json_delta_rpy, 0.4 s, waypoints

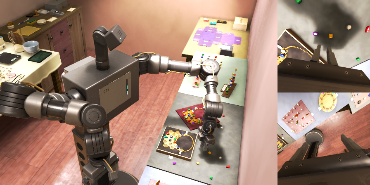R 446 -382 404, 0 0 -100, 0 -100 0, 110. L 511 306 50, -1 0 -100, 84 -54 -1, 22. Camera 898 -715 1206, -52 61 -60, 75 66 0

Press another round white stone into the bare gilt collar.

{"right": {"position": {"x": 0.1, "y": 0.1, "z": -0.2}, "rotation": {"roll": 0.0, "pitch": 0.0, "yaw": -0.1}}, "left": {"position": {"x": 97.5, "y": 36.2, "z": -21.2}, "rotation": {"roll": -0.1, "pitch": -0.3, "yaw": 21.4}}}
